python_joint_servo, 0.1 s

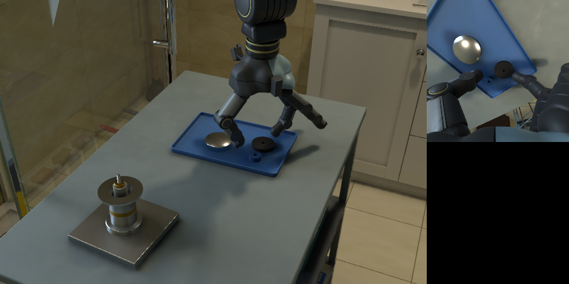R joints -14 46 -24 110 33 31 91, 678 -52 886, 0 -1 -100, -55 -83 1, 59, tips 0 -43 168, 30 125 157, 0 40 169, -30 124 157. Torso joints 577. Camera 289 726 1462, 44 -70 -57, -85 -53 0
arm.servo_j([-0.249, 0.798, -0.421, 1.920, 0.584, 0.546, 1.590])
arm.gripper.move(0.059)
arm.move_thumb(0.000, -0.043, 0.168)
arm.move_index(0.030, 0.125, 0.157)
arm.move_middle(0.000, 0.040, 0.169)
arm.move_ring(-0.030, 0.124, 0.157)
torso.move(0.577)

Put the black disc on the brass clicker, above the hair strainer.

arm.servo_j([-0.243, 0.789, -0.424, 1.928, 0.581, 0.548, 1.583])
arm.gripper.move(0.053)
arm.move_thumb(0.000, -0.041, 0.163)
arm.move_middle(0.000, 0.036, 0.163)
